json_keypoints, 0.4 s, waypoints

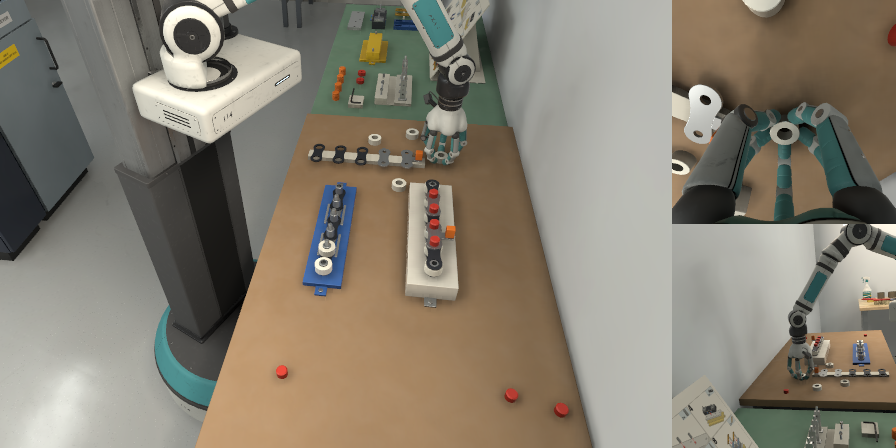R 475 399 866, 0 0 -100, 100 0 0, 31, tips 0 -20 147, 21 -7 146, 15 20 147, -14 20 147, -22 -7 147. Base. Camera 805 -648 1620, -39 61 -69, 85 53 0
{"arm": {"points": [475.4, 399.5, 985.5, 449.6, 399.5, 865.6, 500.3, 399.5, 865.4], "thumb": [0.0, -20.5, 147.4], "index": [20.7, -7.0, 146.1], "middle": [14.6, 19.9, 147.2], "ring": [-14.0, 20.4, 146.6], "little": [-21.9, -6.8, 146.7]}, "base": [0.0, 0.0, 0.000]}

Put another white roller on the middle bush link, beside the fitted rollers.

{"arm": {"points": [475.0, 399.5, 989.7, 456.6, 399.4, 869.8, 492.3, 399.4, 869.6], "thumb": [0.0, -7.5, 140.4], "index": [6.7, -2.0, 138.1], "middle": [3.0, 4.5, 137.7], "ring": [-4.1, 4.8, 137.5], "little": [-5.5, -1.4, 138.3]}}
